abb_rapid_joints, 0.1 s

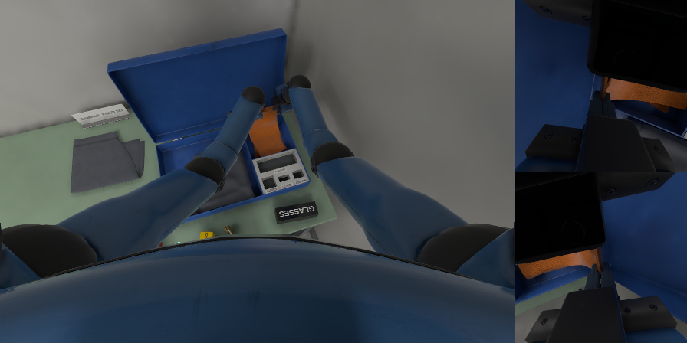R joints -8 40 44 13 -58 -105, 732 -77 145, 39 25 -89, 85 26 45, 7. L joints -21 36 50 -12 -61 -50, 702 17 145, 46 2 -89, -85 -26 -45, 5. Torso joints 790. Base. Head 0 66. Camera 90 0 912, 41 0 -91, 0 -100 0
T_ROB_R: MoveAbsJ [-8.4,39.6,43.6,12.8,-58.3,-104.7], vmax, fine, tool0;
T_ROB_R: g_MoveTo 7.0;
T_ROB_L: MoveAbsJ [-21.3,35.8,50.3,-12.2,-60.9,-49.9], vmax, fine, tool0;
T_ROB_L: g_MoveTo 5.0;
Set_torso [789.7];
Set_base [0.0,0.0,0.0];
Set_head [0.0,65.8];

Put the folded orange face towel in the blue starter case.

T_ROB_R: MoveAbsJ [-8.3,38.7,44.8,12.8,-58.5,-104.7], vmax, fine, tool0;
T_ROB_R: g_MoveTo 5.8;
T_ROB_L: MoveAbsJ [-21.5,35.2,51.2,-12.3,-61.1,-49.7], vmax, fine, tool0;
T_ROB_L: g_MoveTo 0.0;
Set_base [0.0,0.1,0.0];
Set_head [0.1,65.7];
